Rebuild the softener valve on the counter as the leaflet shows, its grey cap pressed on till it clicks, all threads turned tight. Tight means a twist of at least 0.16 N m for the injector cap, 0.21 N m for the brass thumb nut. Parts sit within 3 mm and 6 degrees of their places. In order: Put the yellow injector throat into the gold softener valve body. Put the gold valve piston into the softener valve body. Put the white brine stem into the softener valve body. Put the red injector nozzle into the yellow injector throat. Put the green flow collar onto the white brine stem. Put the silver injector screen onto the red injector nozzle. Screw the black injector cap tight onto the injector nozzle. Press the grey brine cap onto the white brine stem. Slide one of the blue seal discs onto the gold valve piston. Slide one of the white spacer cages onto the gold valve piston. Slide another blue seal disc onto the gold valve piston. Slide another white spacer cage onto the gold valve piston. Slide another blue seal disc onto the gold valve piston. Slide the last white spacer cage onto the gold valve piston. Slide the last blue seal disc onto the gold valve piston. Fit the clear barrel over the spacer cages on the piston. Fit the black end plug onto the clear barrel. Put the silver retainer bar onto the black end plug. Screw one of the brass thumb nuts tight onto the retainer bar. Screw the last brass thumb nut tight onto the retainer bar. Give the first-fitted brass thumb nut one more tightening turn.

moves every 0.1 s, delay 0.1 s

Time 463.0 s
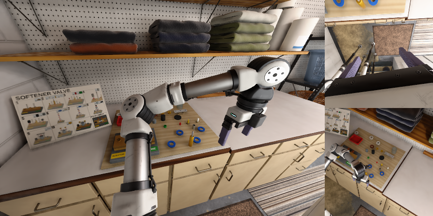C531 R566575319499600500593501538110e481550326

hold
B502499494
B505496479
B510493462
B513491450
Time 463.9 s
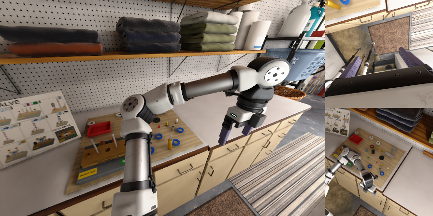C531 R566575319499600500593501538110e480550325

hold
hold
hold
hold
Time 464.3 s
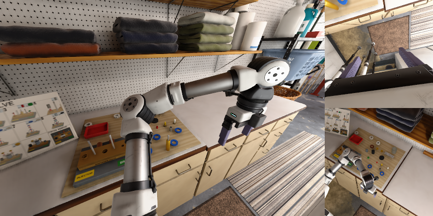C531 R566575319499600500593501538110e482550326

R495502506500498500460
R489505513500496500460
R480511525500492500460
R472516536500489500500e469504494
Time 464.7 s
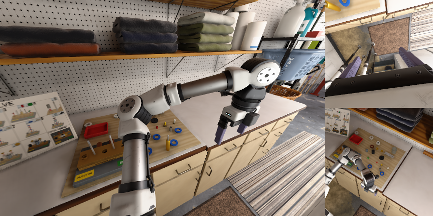C531 R562577323499600500591501542106e479551326

R466519544500487500460e464498489
R463519547500486500460
R463520548500486500460
R463521549500486500460
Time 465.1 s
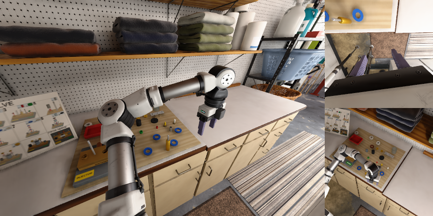C531 R548585342500600499581501559063e465553323

R462520549501485501473
R462520548501485501500
R463520548501485500500
R463521548500485500500
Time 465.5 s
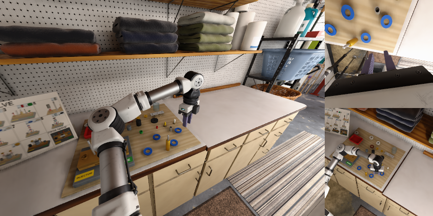C531 R530595366500600499563501577029e455560321

R463521548500486500500
R463520548501486501500
R465520545501486501500
R469519540501488501500
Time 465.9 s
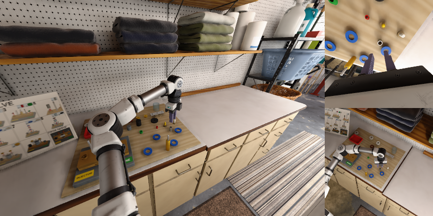C531 R516602384499600499548501588029e454563321

R479515529501491500500
R488510518500495500500
R495504508
hold
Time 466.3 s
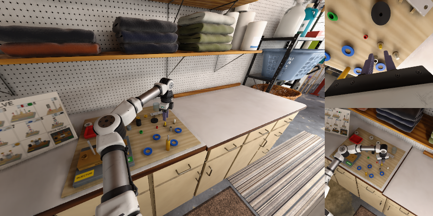C531 R508608395500600498537502593029e456567323

R500500500501500500500
hold
hold
R501499500
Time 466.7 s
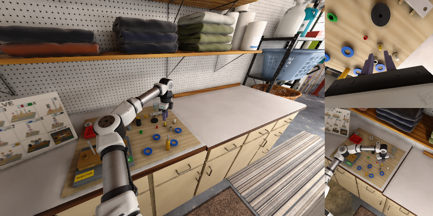C531 R507608395500600499537501593029e456567323

hold
hold
R500504502
R500510504
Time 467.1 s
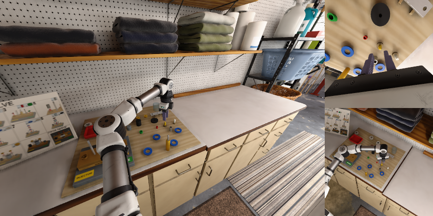C531 R508608395500600499537501593029e456567323

R501518504
R501522504
R501519502
R501513501
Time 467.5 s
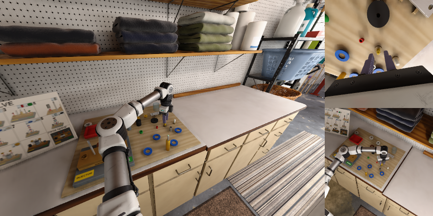C531 R508616397500600499537501593029e456570324

R500507500
R500502500
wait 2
R500500500500500500471
hold
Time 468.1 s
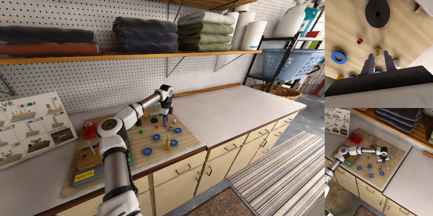C531 R508618397500600499537501593029e456572324

hold
hold
hold
hold
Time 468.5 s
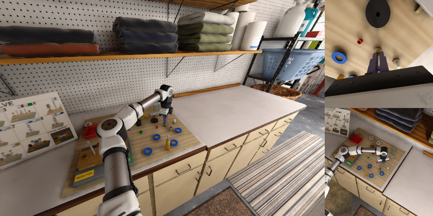C531 R508618397500600499537501593006e456572325

hold
hold
R500493501
R499485500
R491476494
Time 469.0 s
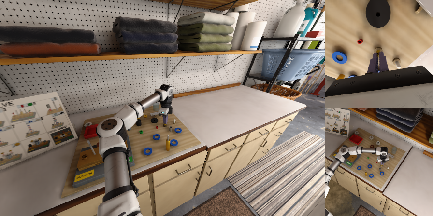C531 R508617397500600499537501593006e456571324

R480472485
R467473475
R458477468500500499500
R454479466e458484464
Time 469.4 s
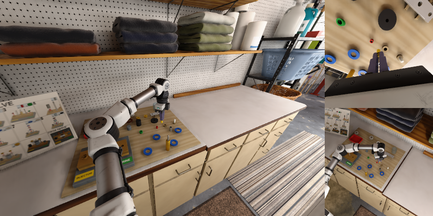C531 R500607391499600500537500593006e448566319

R453480465e462481461
R454480464e465485460
R454481464
R453481465
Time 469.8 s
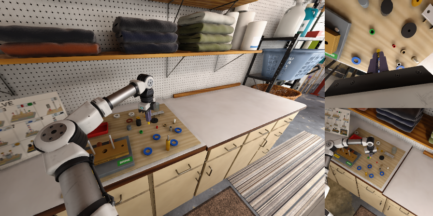C531 R480598376500600500537500593006e431559302

R453481465
R453481464
R453481464
R453481465e485486454
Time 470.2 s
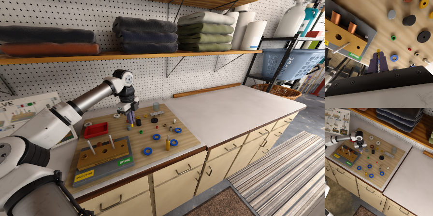C531 R460590361500600500537500593006e419557284

R453481465e489483452
R453481464e490490455
R454482464
R453485465500499500500
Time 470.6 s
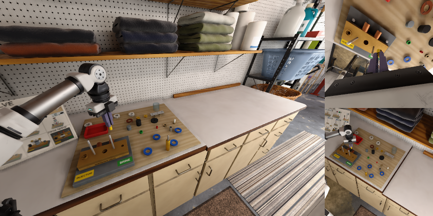C531 R439582346500600500537500593006e413552264

R454491466e498492459
R462503471e500493463
R472516478
R482533486
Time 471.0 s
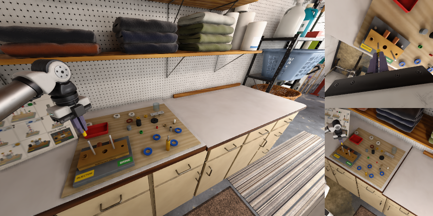C531 R421578332501600500537500593006e411551247

R489544492
R495542496
R498533498
R499525499
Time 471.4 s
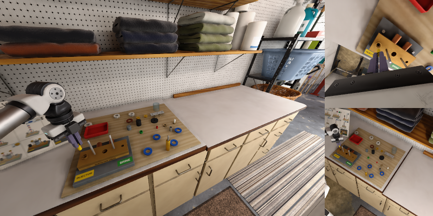C531 R415596327501600500537500593006e407562240

R500518500
R501509500
R501503500
hold
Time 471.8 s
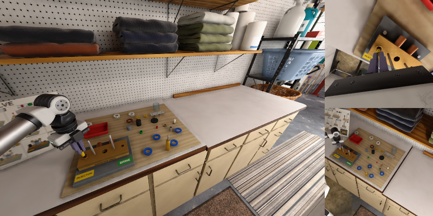C531 R415602327501600500537500593006e407564239

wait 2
R500501501
R499503501
R499505501
R499506501
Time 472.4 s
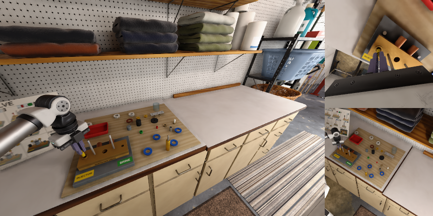C531 R415603327501600500537500593006e407564239

R500505501
R500505500
R500505500
R500506500
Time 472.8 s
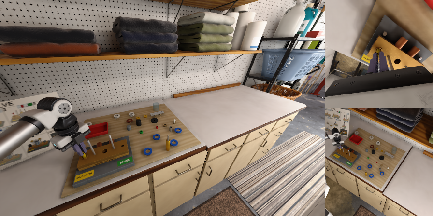C531 R414606328501600500537500593006e406566239

R501506500
R500507501
R500506500
R500506500500500500500
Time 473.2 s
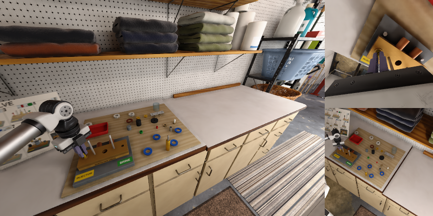C531 R415608328501600499537500593006e406567239

R500506501
hold
R500501500
hold
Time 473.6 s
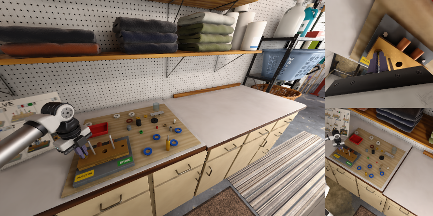C531 R415610328501600499536501593006e406568239

hold
R500501501500500500510
hold
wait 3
R500501500
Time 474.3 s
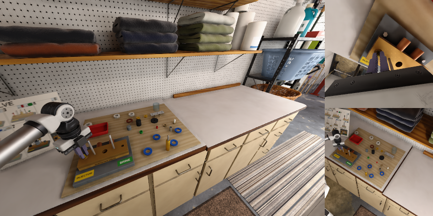C531 R415610328500600499536500593015e406568239

hold
hold
hold
R500498500e500495500
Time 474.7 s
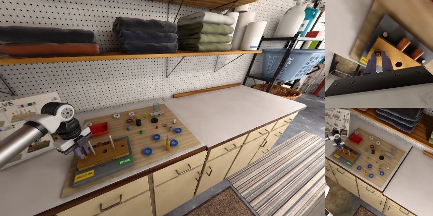C531 R415610328500600499536500593016e406568239

R500490500e500487500
R500481500e500480500
R500476500e500477500
R500476500e500476500
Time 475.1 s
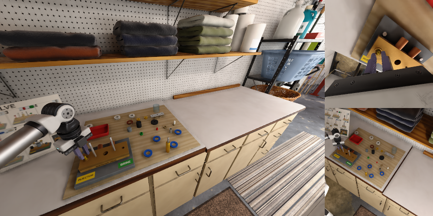C531 R415610328501600499536500593016e406566239

R500481500e500480500
R500488500e500488500
R500496500e500496500
hold
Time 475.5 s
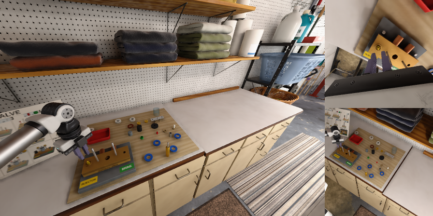C531 R415610328500600499536500593016e406568239

hold
hold
R500492500
R500483500
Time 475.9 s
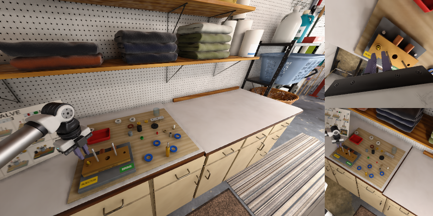C531 R415610328501600499536500593016e406567239

R502473500
R507468501500500500528
R523473505
R542483509
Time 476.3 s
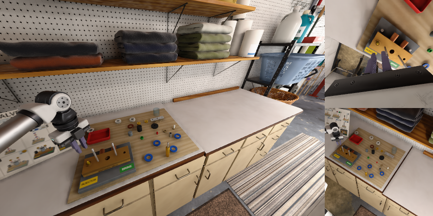C531 R417599328500600500536500593016e407562240

R555492512
R561497513
R563501513
R564503513e509486533
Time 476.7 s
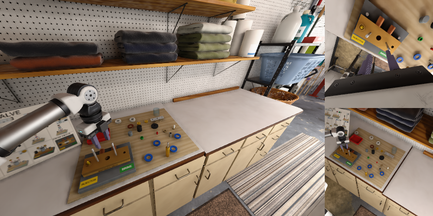C531 R441595333500600499536501593044e409557249

R564506513500501499500e511486536
R563508513
R563509513e513498545
R563510513e515507552
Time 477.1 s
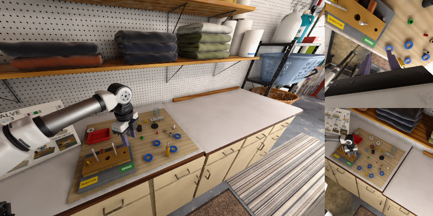C531 R472599339500600499537501593044e415551270

R563510513e520505552
R562510513e525501550
R558510512500500500500e526509550
R552511510e526511545
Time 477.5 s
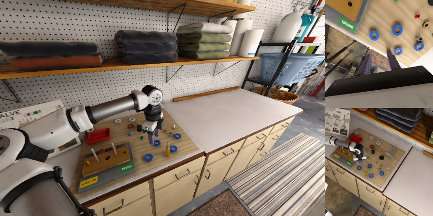C531 R495602344500600499537501593044e422552286

R537511507
R522508505
R509504502
hold
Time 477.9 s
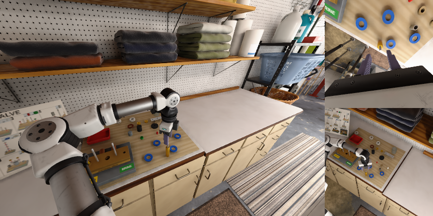C531 R509606346499600499537501593044e431555301

R500500500
R500500500
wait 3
R500505501
R500512503
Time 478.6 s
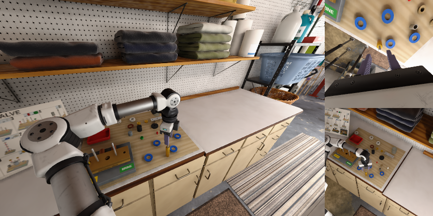C531 R510607346500600499537501593044e432555301

R500521503
R500528501
R500531500
R500530500
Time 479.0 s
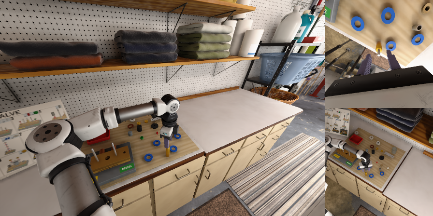C531 R510617347500600499537501593044e431560303

R500523500
R500515500
R500508499
hold
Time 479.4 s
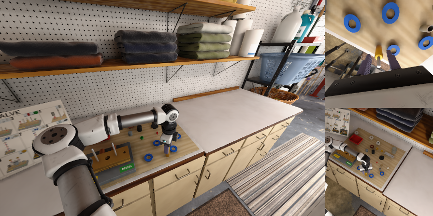C531 R510625347500600499537501593044e430563304

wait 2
R500500500500500500460
R500500500500500500460
R500500500500500500460
hold
R500500500500500500460
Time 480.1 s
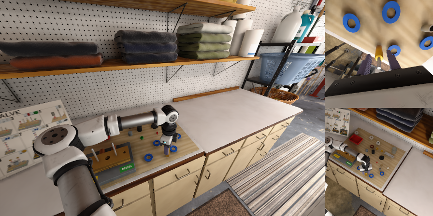C531 R510626347500600499537501593042e430564304

hold
hold
hold
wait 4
R500493500
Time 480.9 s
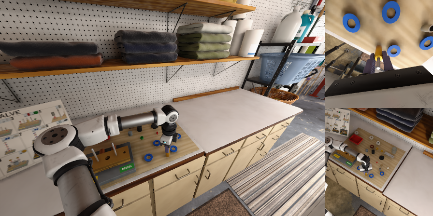C531 R510626347500600499537501593021e430564304

R498484500
R487473498
R474466496
R460465494
